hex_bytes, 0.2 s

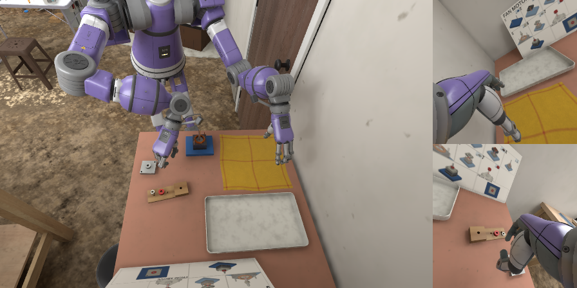R -134 670 420, -2 100 -3, -46 -3 -89, 12, tips 17 28 107, 18 66 108, 7 43 74, -10 40 66. L 238 603 446, 0 100 0, -27 0 96, 96, tips 15 12 123, 21 -106 124, 4 -106 125, -13 -107 122. Base. Camera 1564, 5 80 60, 100 -6 0

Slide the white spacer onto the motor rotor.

7B8A078FF826802901DF4800800800800800800800800800800800800800800800800800800000800800800800800800800800800800800800800800800
